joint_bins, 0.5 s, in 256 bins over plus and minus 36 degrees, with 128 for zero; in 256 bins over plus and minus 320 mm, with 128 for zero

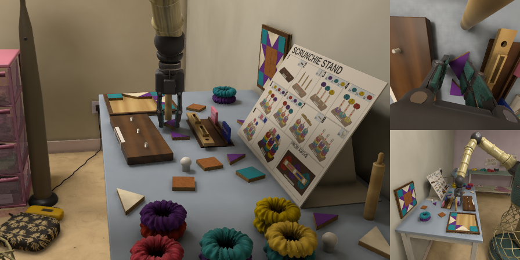R joints 128 20 25 110 -59 -38 -8, 695 -155 33, 0 0 -100, 88 -48 0, 34. Torso joints 608. Base. Camera 110 -1238 474, 49 79 -36, 85 -52 3

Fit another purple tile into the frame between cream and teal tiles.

140 120 147 143 130 119 108 69 128 128 128 128
